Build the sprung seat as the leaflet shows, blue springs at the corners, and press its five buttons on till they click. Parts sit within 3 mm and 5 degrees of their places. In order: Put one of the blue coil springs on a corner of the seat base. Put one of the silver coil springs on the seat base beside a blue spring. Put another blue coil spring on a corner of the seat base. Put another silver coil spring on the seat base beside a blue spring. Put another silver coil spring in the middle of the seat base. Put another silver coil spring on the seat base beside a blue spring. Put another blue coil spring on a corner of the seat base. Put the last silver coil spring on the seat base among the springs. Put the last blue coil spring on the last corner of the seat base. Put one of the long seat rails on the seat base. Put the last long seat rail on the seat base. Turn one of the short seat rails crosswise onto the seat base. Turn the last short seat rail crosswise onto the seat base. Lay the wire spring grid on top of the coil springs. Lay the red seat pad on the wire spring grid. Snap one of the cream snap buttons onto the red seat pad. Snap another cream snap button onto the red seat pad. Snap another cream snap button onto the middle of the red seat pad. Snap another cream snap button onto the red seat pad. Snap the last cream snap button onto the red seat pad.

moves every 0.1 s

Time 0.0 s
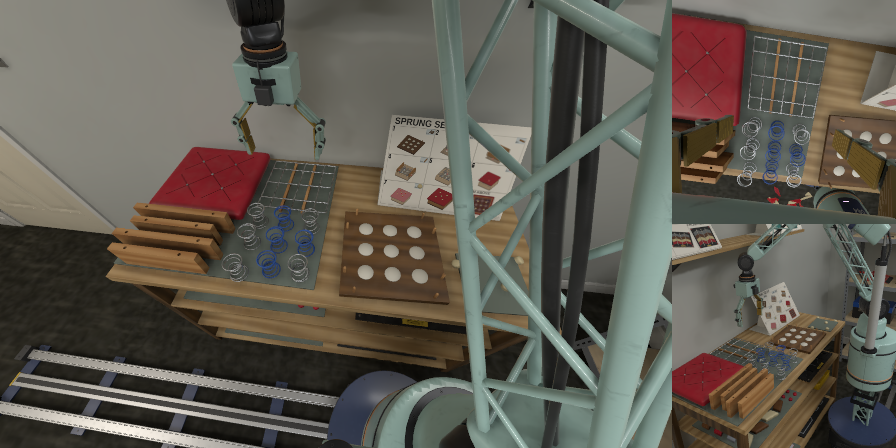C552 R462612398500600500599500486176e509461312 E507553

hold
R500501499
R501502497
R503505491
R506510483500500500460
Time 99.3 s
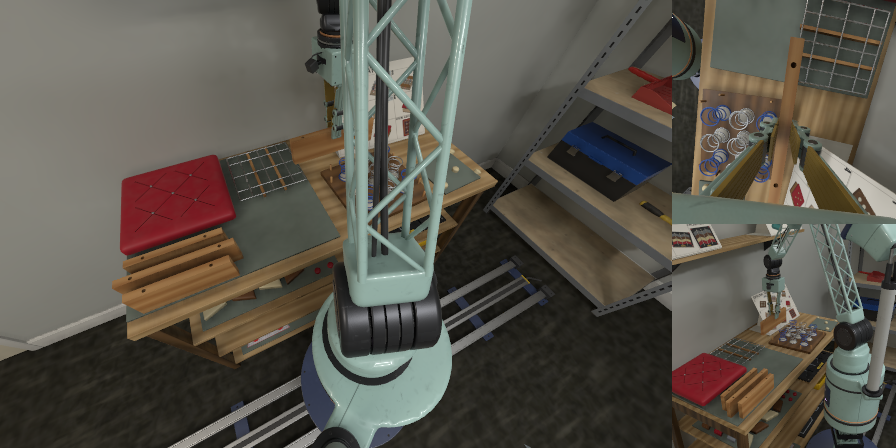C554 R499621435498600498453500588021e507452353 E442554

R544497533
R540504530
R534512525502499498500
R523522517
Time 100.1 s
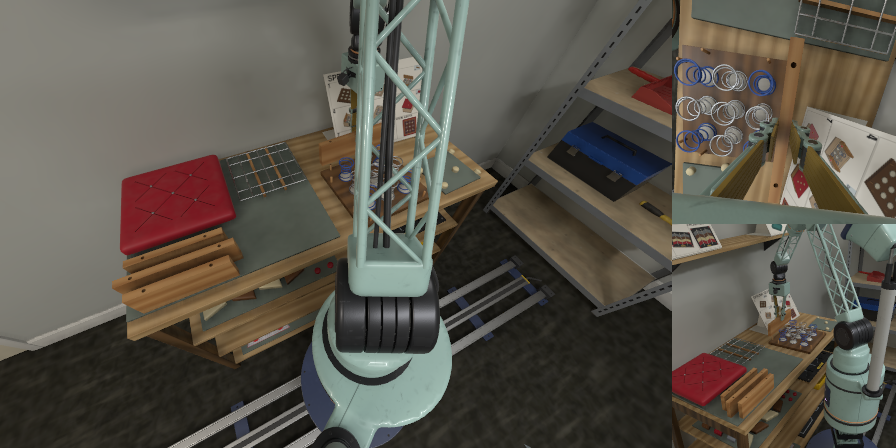C554 R518637449500600500452500588021e517462372 E442554

R499508500
R499502500
hold
hold
hold
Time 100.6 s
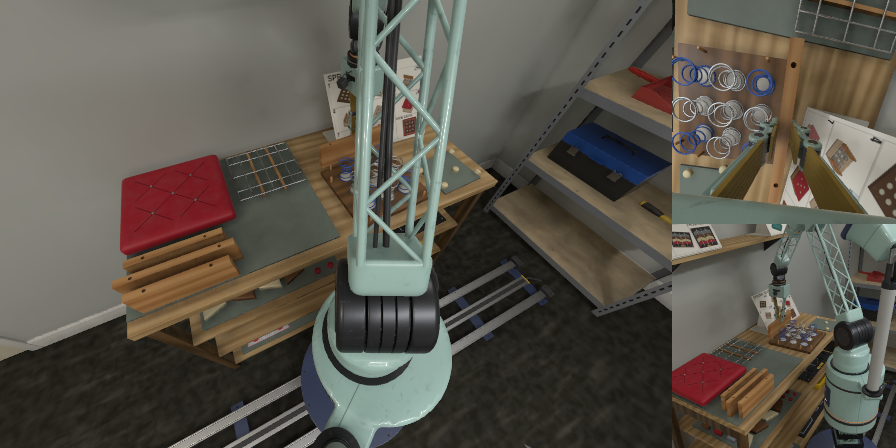C554 R518638449500600500452500588021e516463373 E442554

hold
R501501500
R501503500
R500504500
R500504500
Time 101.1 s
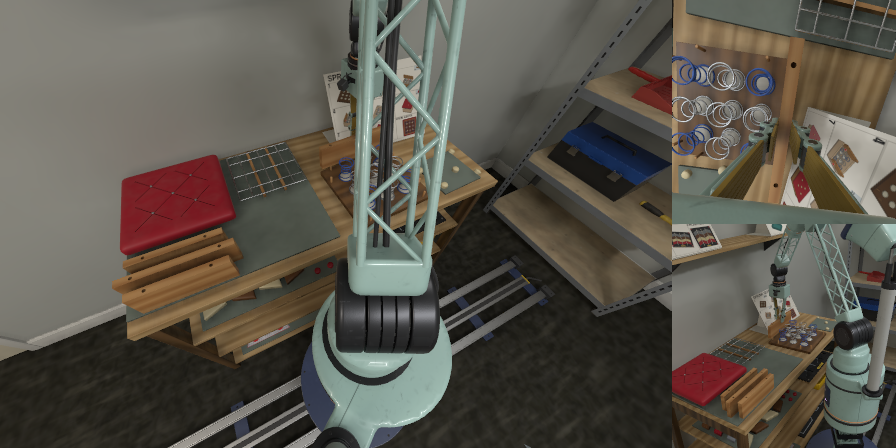C554 R518640449500600500452500588021e516464374 E442554

R500504500
R500504500
R500503500
R500504500
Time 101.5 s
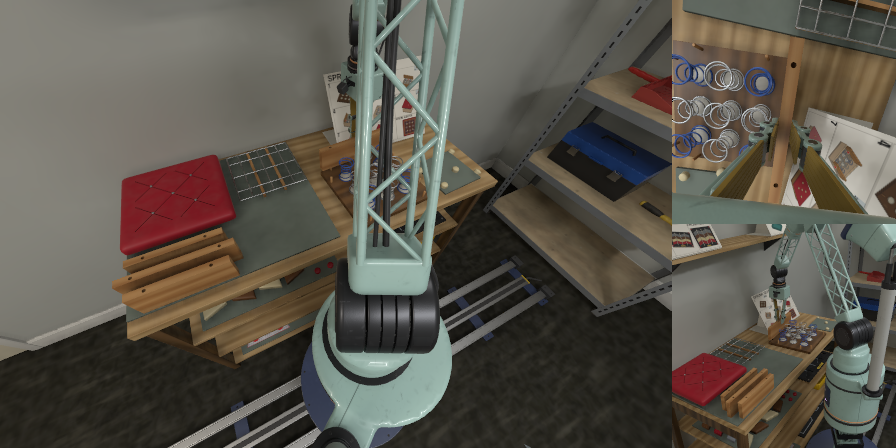C554 R518642449500600500452500588021e517465376 E442554

R500504500
R500504500
R500504500
R500504500
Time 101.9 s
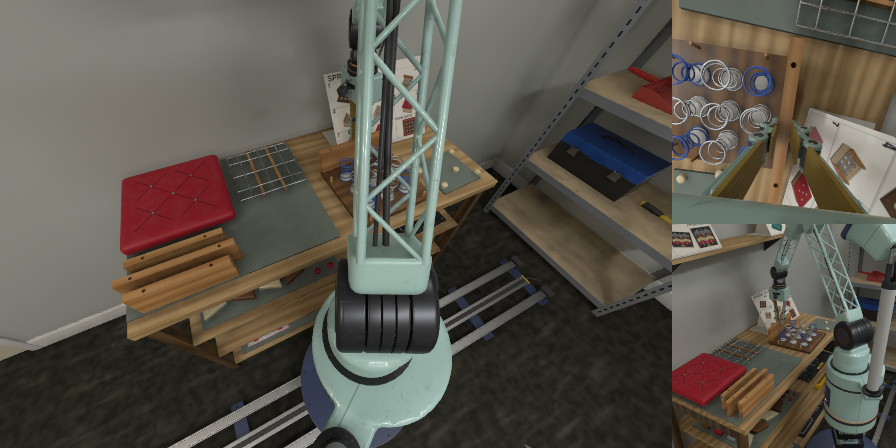C554 R518644449500600500452500588021e516466377 E442554

R500504500
R500504500
R500504500
R500502500
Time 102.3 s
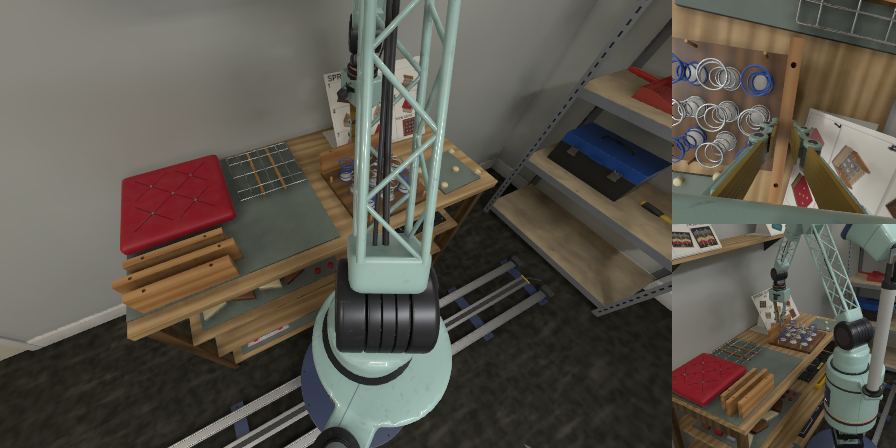C554 R518647449500600500453500588021e517467379 E442554

hold
hold
R500501500500500500510
R500501500500500500508
hold
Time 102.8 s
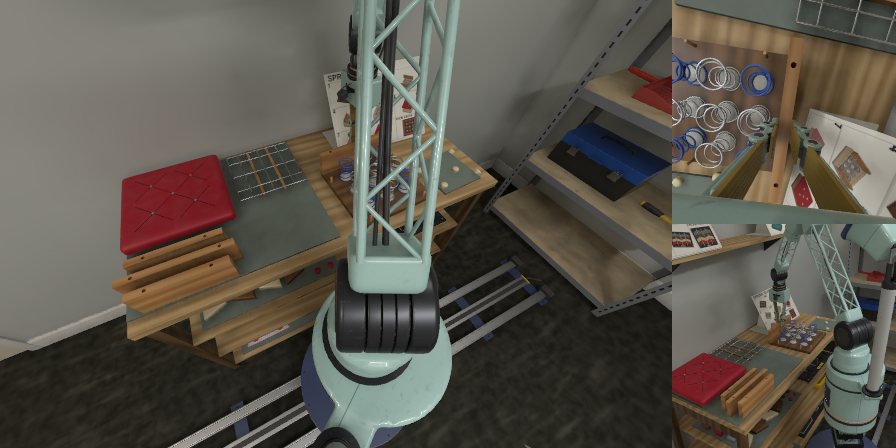C554 R518647449500600500452500588021e517467379 E442554

hold
hold
hold
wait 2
R500497500
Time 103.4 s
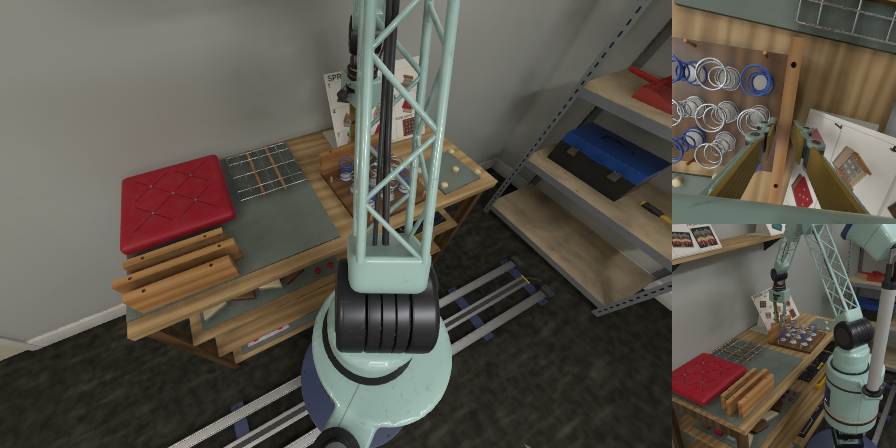C554 R518647449500600500452500588029e517467379 E442554

R499492499
R498483498
R495475496500500500504
R488474488
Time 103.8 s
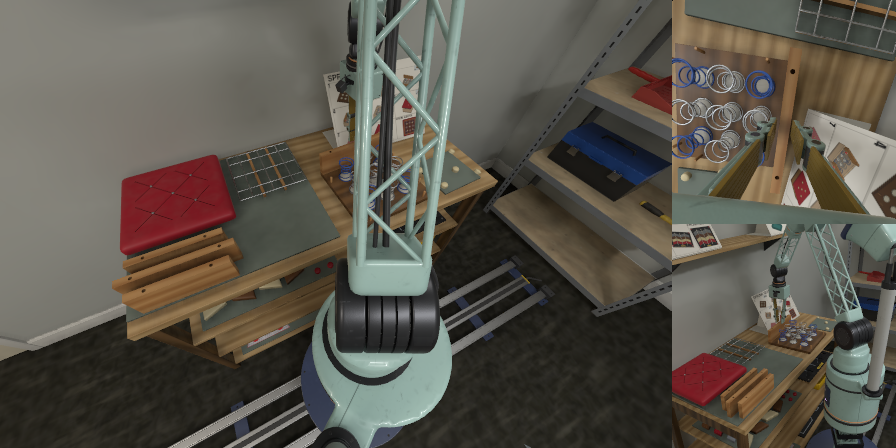C554 R516639448500600501452499588029e516464374 E442554

R479478479
R470488470499501500500
R464495465
R460500462
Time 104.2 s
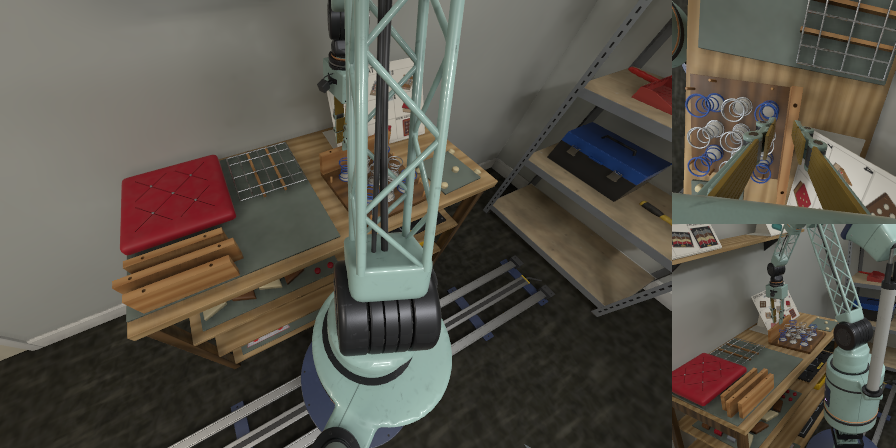C554 R503634435501600501453499588033e509457363 E442554

R460500461
R460500461499500501500
R460500461
R460500461
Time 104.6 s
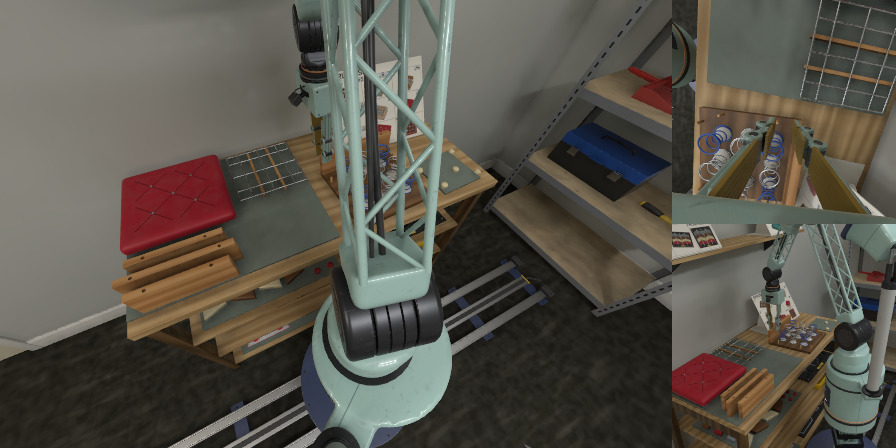C554 R486634418501600502453499589033e500452353 E442554

R460500460498501502500
R460500461
R460500460
R460500461
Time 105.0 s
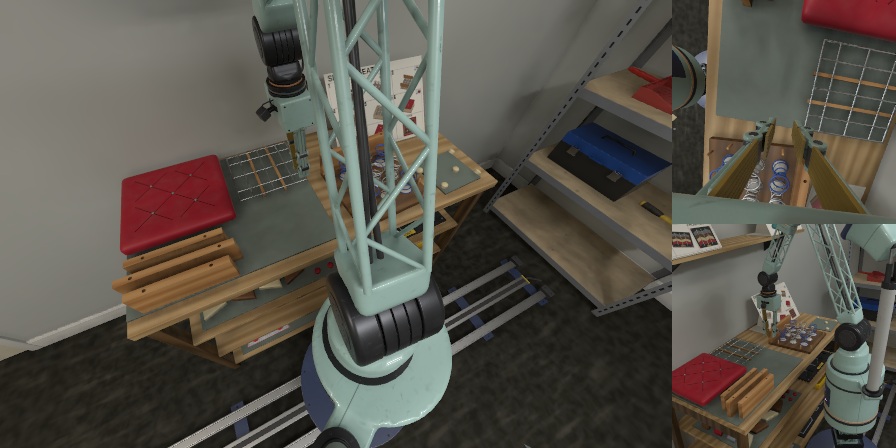C554 R469634401502600502454499589033e492449343 E442554

R461500461498501502500
R460500461
R460500461
R460500460
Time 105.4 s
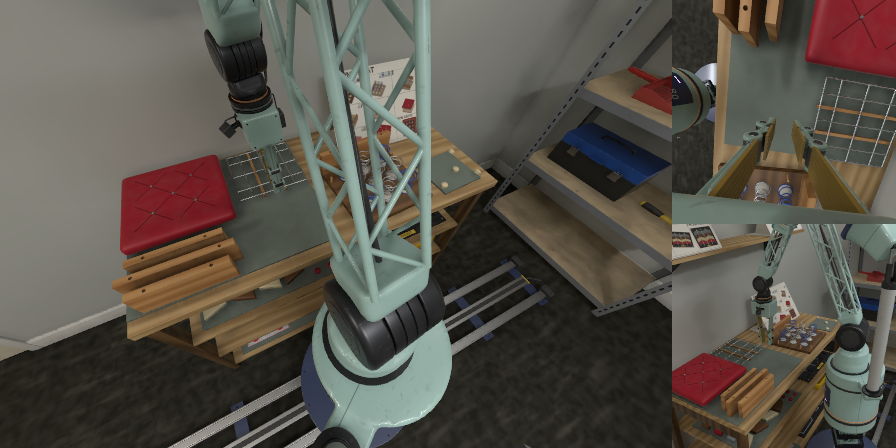C554 R451634385502600502455499589033e483447334 E442554

R460500461
R460500461
R460500461497501502500
R460501460
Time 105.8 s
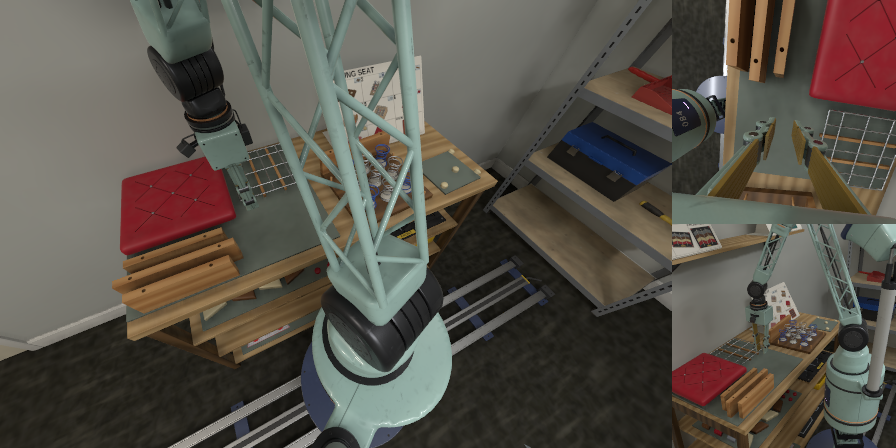C554 R434633369502600502456499590033e475447326 E442554

R459501461
R460501460
R460500461
R460500461
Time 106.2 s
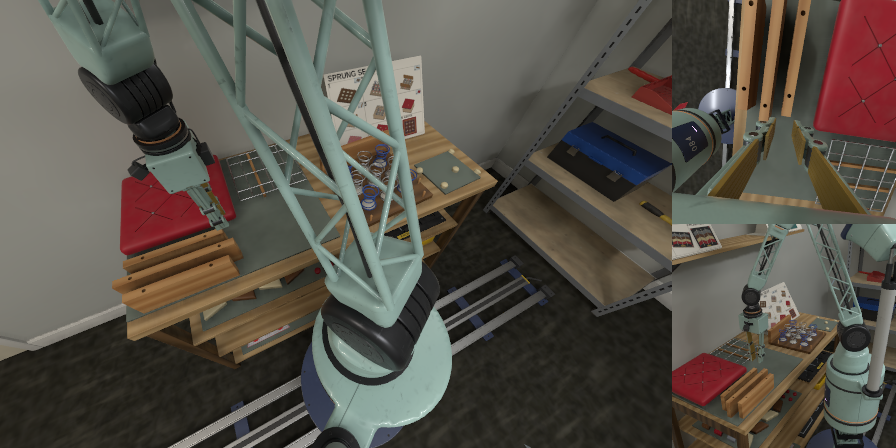C554 R419633354502600502456499590033e466447318 E442554

R459500460497501502500
R459501460
R460501461
R465504466
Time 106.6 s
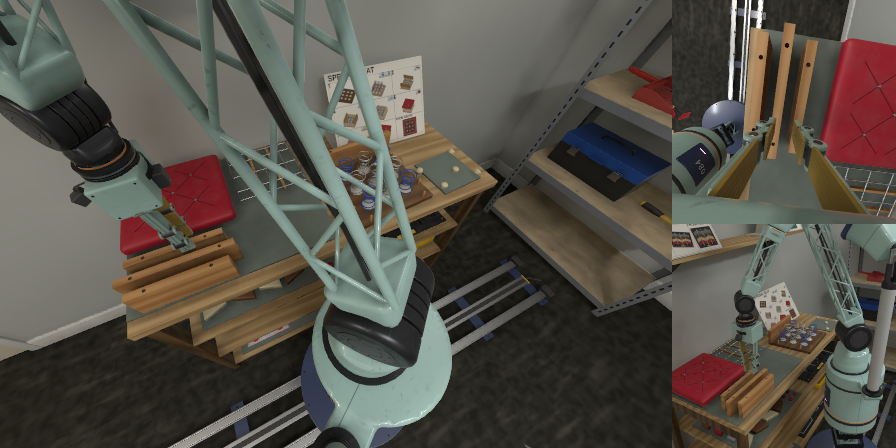C554 R402633338502600502457499590033e457449310 E442554

R472507472
R481510482
R490511490
R496509496
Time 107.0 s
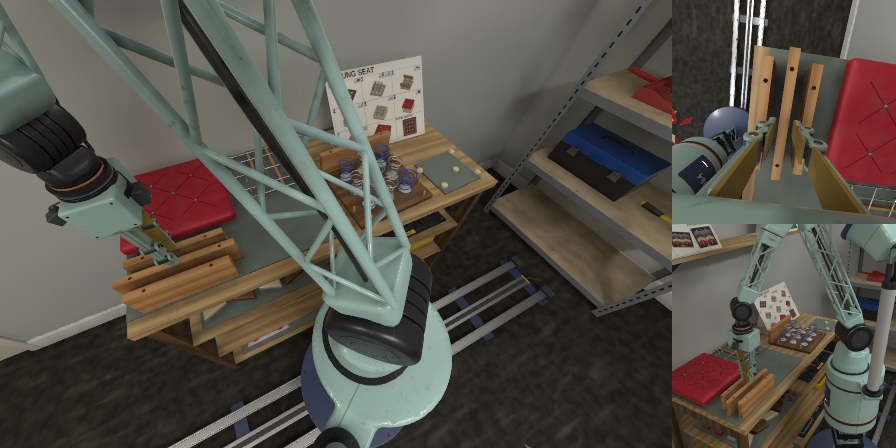C554 R393638329502600501457500590033e449451307 E442554

R498505499
R499502500499501502500
hold
hold
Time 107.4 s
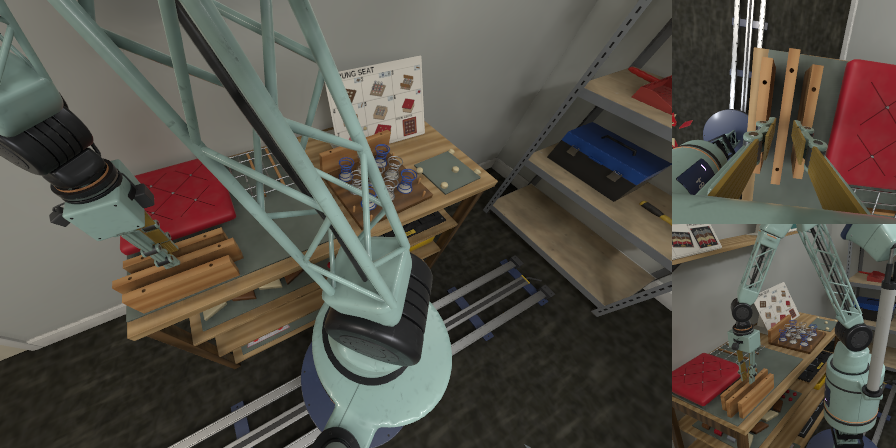C554 R393639329500600500458500591033e448452308 E442554

hold
R500502500
R500505500
R499511500
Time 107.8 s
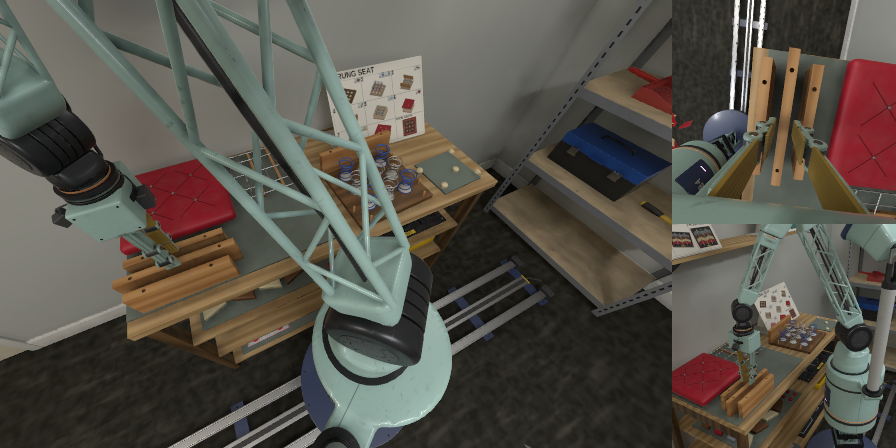C554 R393640329500600500458500591033e448452308 E442554

R499518500
R499521500
R500520500
R501513500
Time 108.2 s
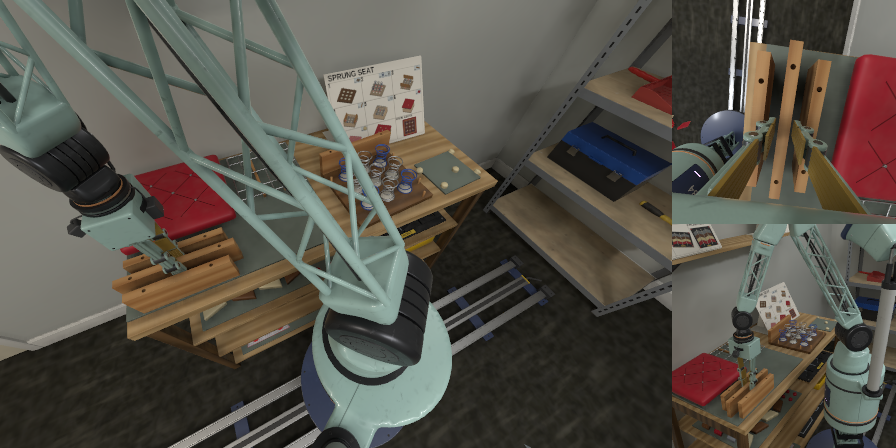C554 R393649329500600500458500591033e440457311 E442554

R500507500
R500502500
hold
hold
R500500500500500500477
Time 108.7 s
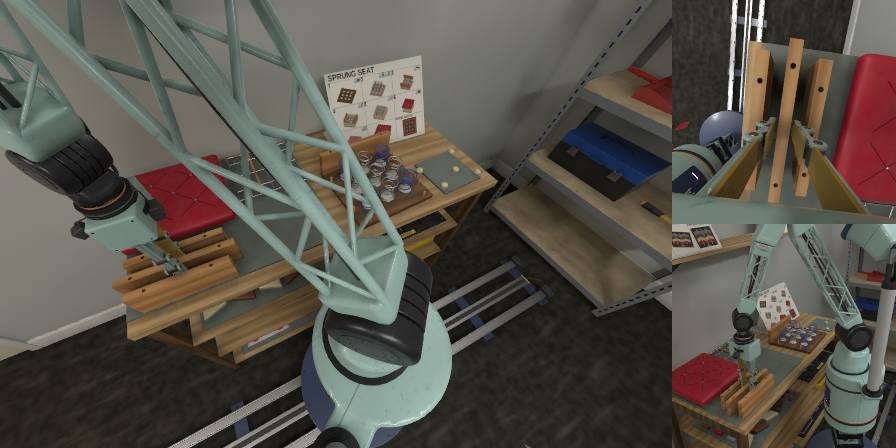C554 R393650329500600500458500591033e439457312 E442554

hold
hold
hold
hold
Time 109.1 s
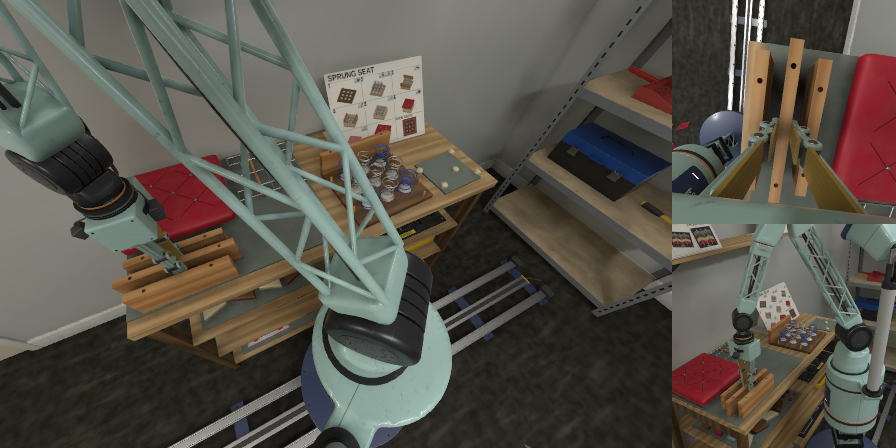C554 R393649329500600500458500591021e439457312 E442554

hold
hold
hold
R500498500
R500495500
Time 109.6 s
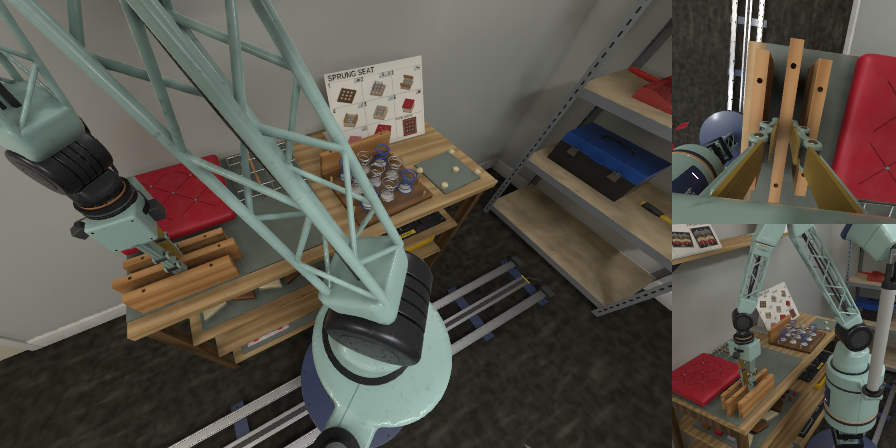C554 R393649329500600500458500591021e439457312 E442554

R500485500
R501474500
R502461501
R503455503
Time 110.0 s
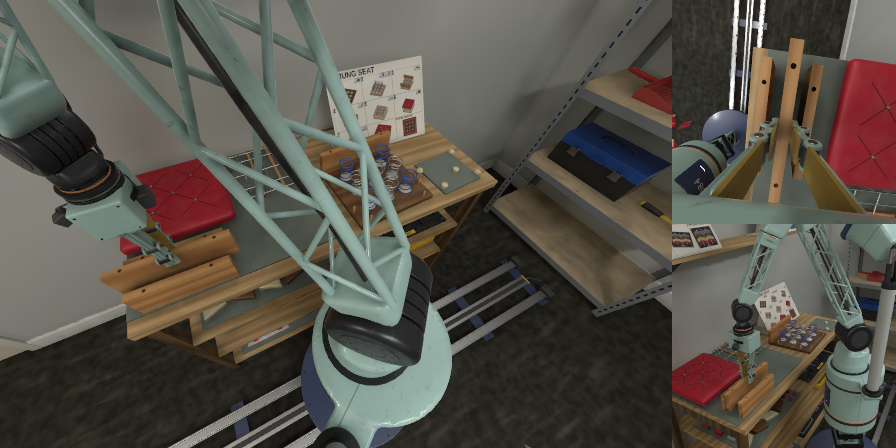C554 R393637329500600500458500591021e448452308 E442554

R509457508
R517466514
R527479522
R536488528
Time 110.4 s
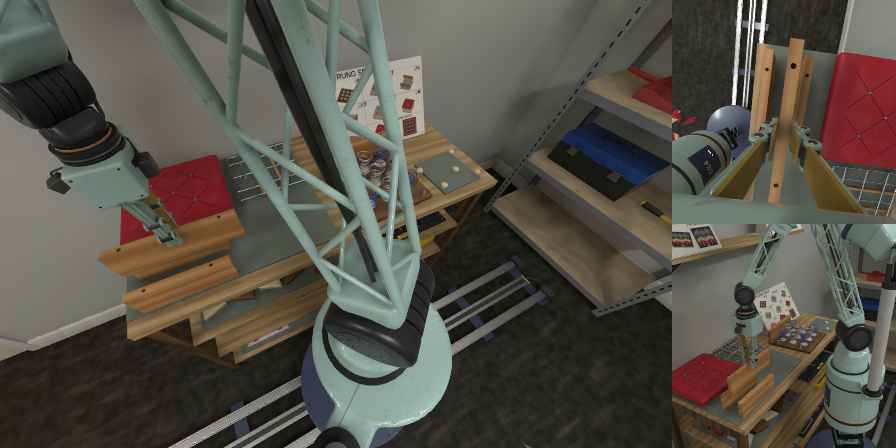C554 R402624337498600499457500590021e465445306 E442554

R541494532501500499500
R545496533
R546498534
R546499533502499497500
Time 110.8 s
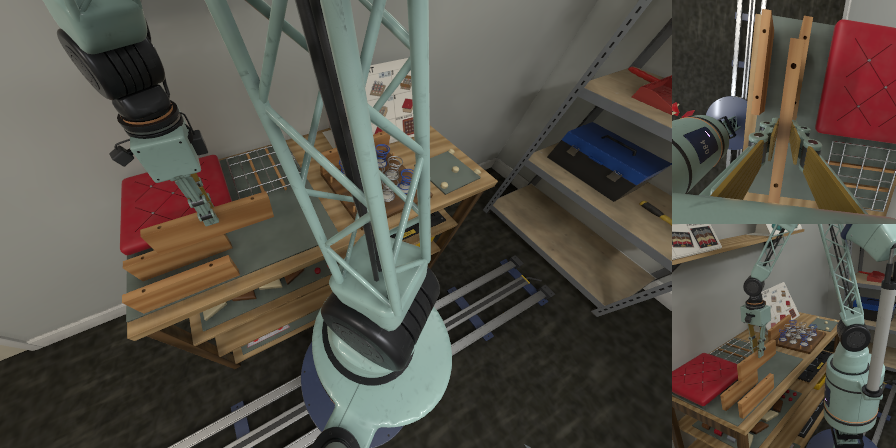C554 R421623350497600498457501590021e477443310 E442554

R547498532
R547498531
R548498529
R549498528
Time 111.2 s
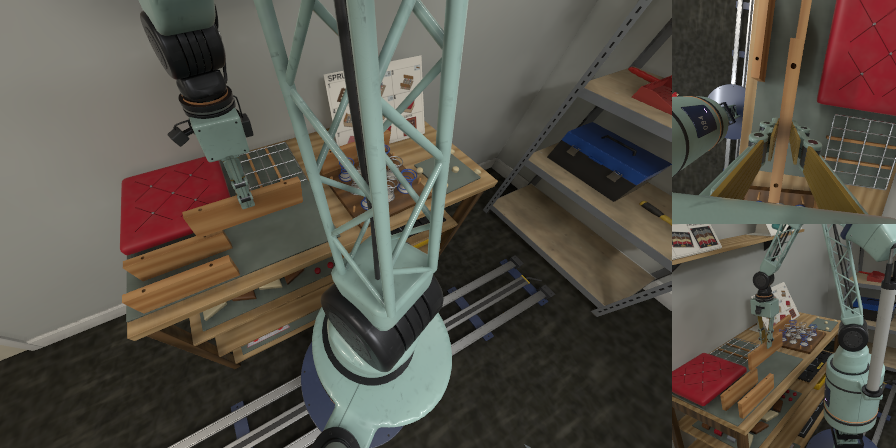C554 R441622363497600498456501590021e487441313 E442554

R550497526502500497500
R549498524502499497500
R549499522
R550498521
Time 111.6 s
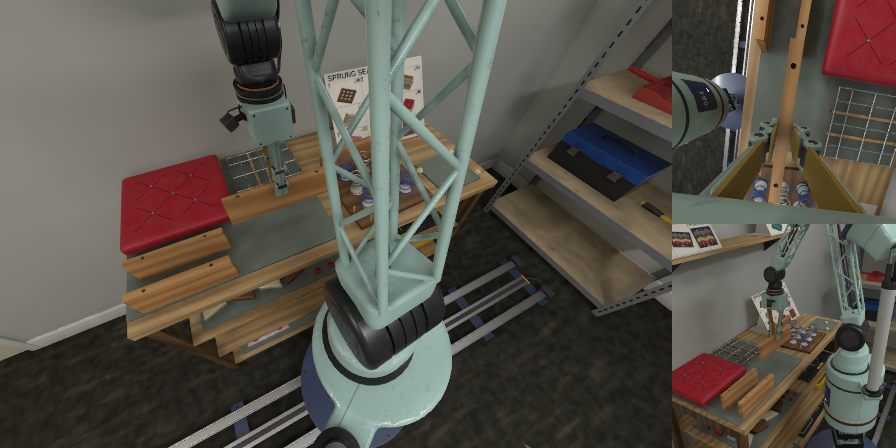C554 R463622373497600499455500589021e496440315 E442554

R550498519
R550498517
R549498515
R550498513501499496500
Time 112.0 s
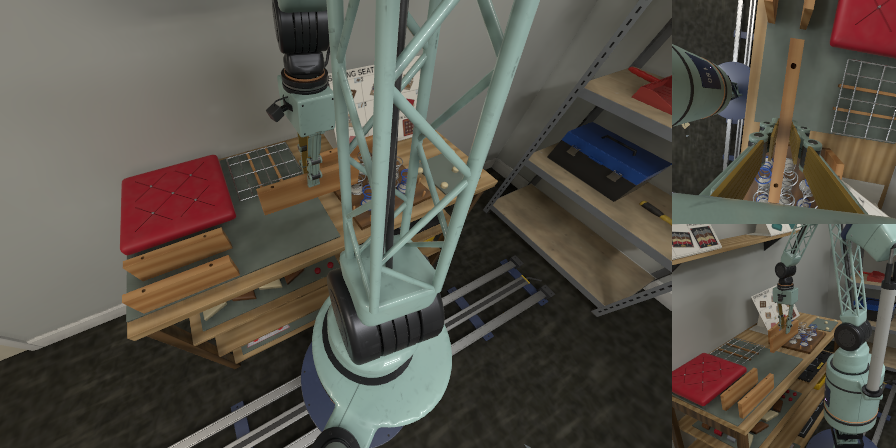C554 R484621380497600499455499589021e504439316 E442554

R550499512
R551499511
R551498509
R551498508501500496500
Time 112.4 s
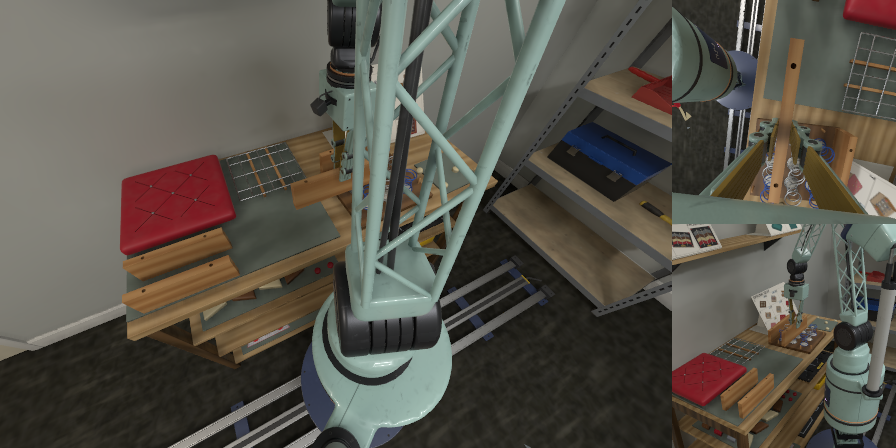C554 R505620384497600500454499589021e511439316 E442554

R551498507501499496500
R552498506
R554498505
R555499504
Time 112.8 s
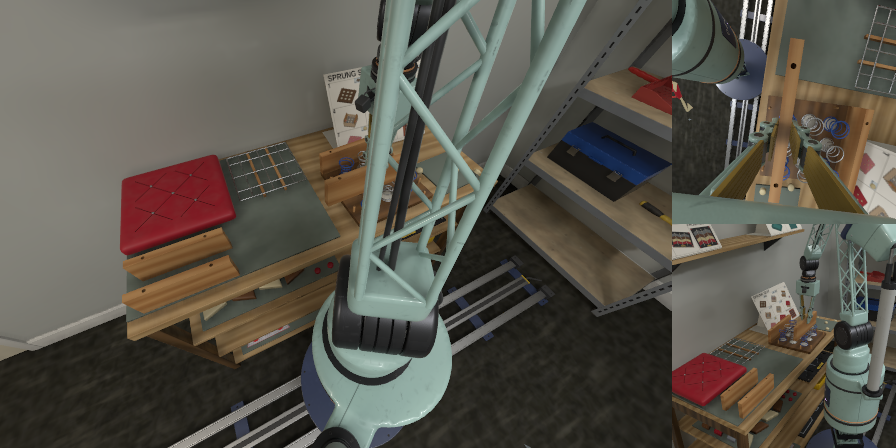C554 R528620386497600501453498588021e519440317 E442554

R555500504
R550505503499499496500
R543513502
R531524502
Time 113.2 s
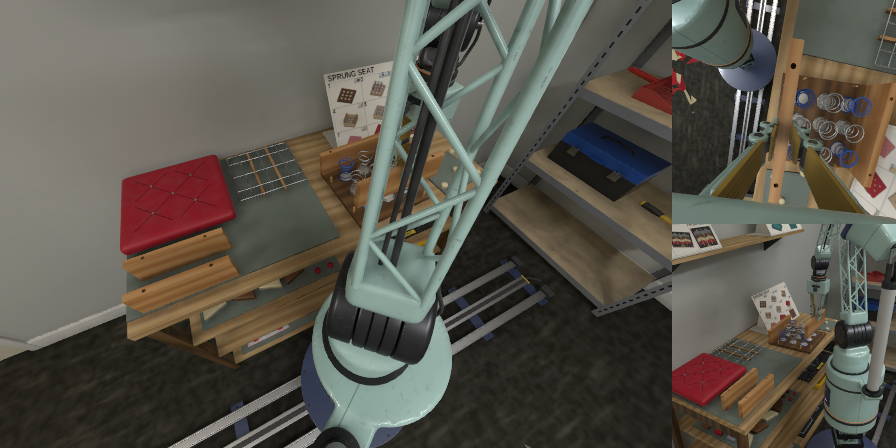C554 R548624387497600500453499588021e527441323 E442554

R519532501
R508533501
R502528500
R500518500
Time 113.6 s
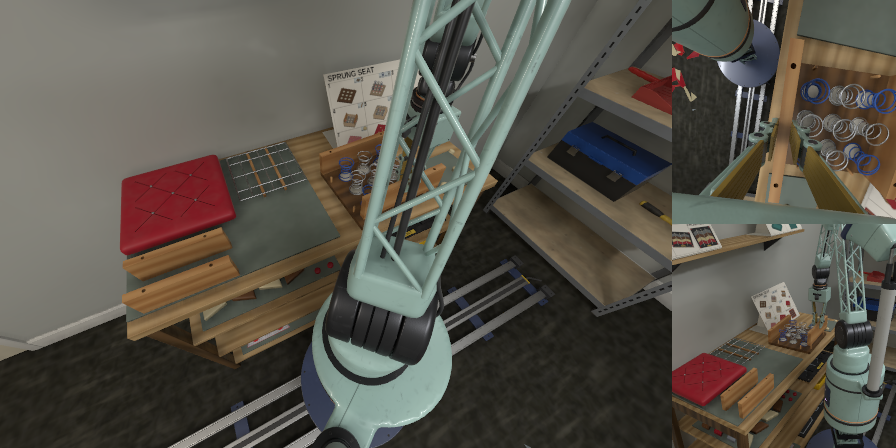C554 R551637387500600500453500588021e533446337 E442554

R500509501
hold
hold
hold
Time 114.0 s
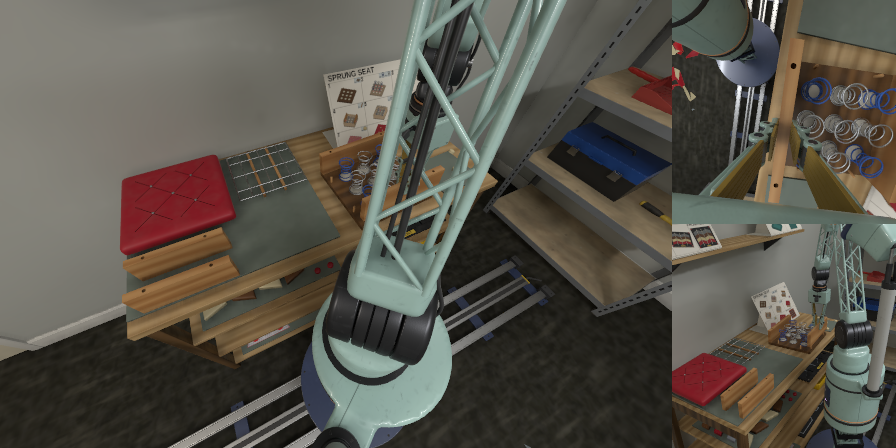C554 R551638388500600500453500588021e534447340 E442554

hold
hold
R499501499
R499503499
R500504500
